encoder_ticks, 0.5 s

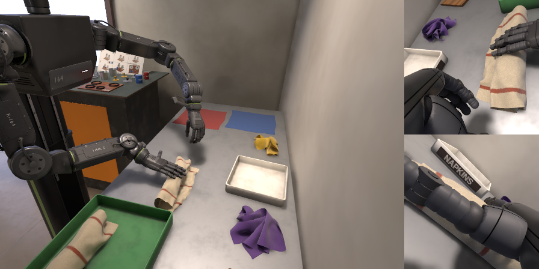R joints 13 14 -63 90 -37 -62 77, 453 -1 805, 33 0 -94, 94 1 33, 81, tips 102 1 26, 25 121 81, 4 129 86, -15 121 83, -32 104 71. L joints 70 47 -97 92 85 -43 2, 498 155 913, -26 0 -96, -69 70 19, 32, tips 13 -17 104, 18 -61 105, 3 -62 105, -10 -62 102, -23 -64 92. Torso joints 830. Base. Camera 755 -643 1383, -22 85 -48, 97 26 3
2197,2206,1333,3076,1629,1341,2928,81,102,1,26,25,121,81,4,129,86,-15,121,83,-32,104,71,2846,2586,948,3099,3017,1559,2068,32,13,-17,104,18,-61,105,3,-62,105,-10,-62,102,-23,-64,92,830,0,0,2048

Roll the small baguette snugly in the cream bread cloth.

2196,2205,1333,3068,1627,1345,2932,81,102,1,27,25,121,82,4,128,86,-15,120,84,-32,104,71,2845,2585,948,3098,3018,1559,2067,32,12,-16,105,18,-62,105,3,-62,105,-10,-62,102,-24,-64,92,830,0,0,2048
